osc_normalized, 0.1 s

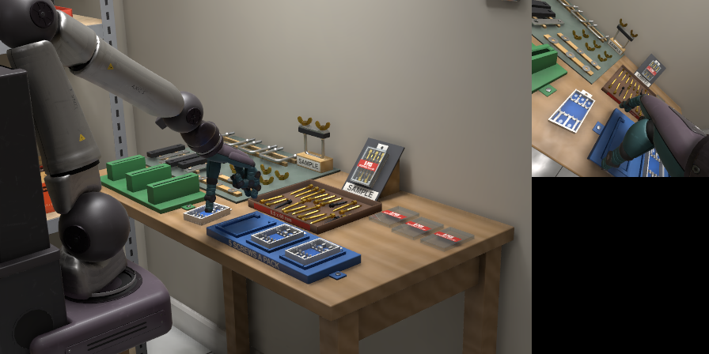R 416 101 66, 0 0 -100, 100 6 0, 96, tips 15 -9 124, 24 104 125, 7 104 125, -10 41 66, -21 39 60. Base. Camera -537 -1192 653, 60 74 -32, 77 -64 -4

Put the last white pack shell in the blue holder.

[0.008, 0.135, -0.011, 0.010, 0.007, 0.023, -1.00, 0.000, 0.000, 0.000, 0.000, 0.000, 0.000, 0.000, 0.000, 0.000, 0.000, 0.000, 0.000, 0.000, 0.000, 0.000, 0.000, 0.000, 0.000]
